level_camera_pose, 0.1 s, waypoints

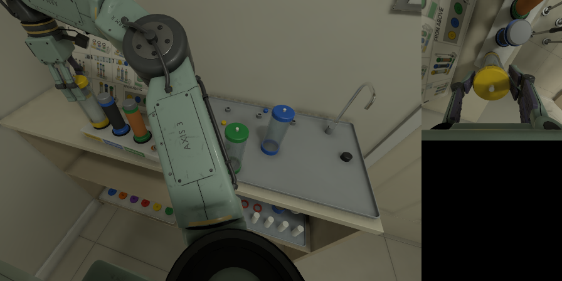R -384 299 464, 0 100 0, 13 0 -99, 66. Base. Head 18 49. Camera 1326, 0 75 66, 100 0 0
R404575366500600500513500401066 B500500500 E500500

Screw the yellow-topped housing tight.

R404575366500600500583500445066 E498496
